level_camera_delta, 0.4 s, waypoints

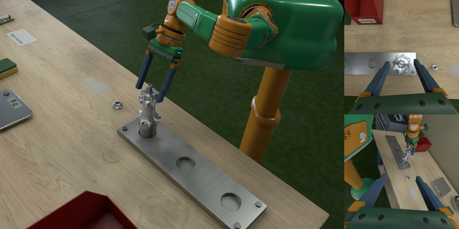R -5 407 1051, 4 61 -79, -92 -28 -26, 80. L -16 551 711, -29 90 -33, -76 -1 65, 66. Camera 1628, 5 66 75, 100 -8 0

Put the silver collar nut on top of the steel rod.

R501500500500500500500 L487450516508504503500
